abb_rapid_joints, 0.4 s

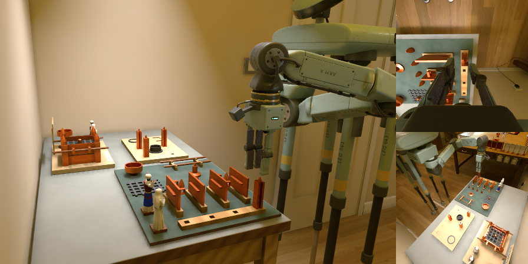R joints -95 105 73 107 70 102 -15, 574 276 131, -1 -1 -100, 3 100 -1, 32. Torso joints 592. Base. Camera 1008 834 383, -42 -87 -25, -90 43 3
MoveAbsJ [-94.9,105.0,72.7,107.4,69.7,101.6,-15.1], vmax, fine, tool0;
g_MoveTo 32.3;
Set_torso [592.1];
Set_base [0.0,0.0,0.0];

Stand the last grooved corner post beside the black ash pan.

MoveAbsJ [-95.3,104.9,73.2,106.9,70.4,101.2,-15.4], vmax, fine, tool0;
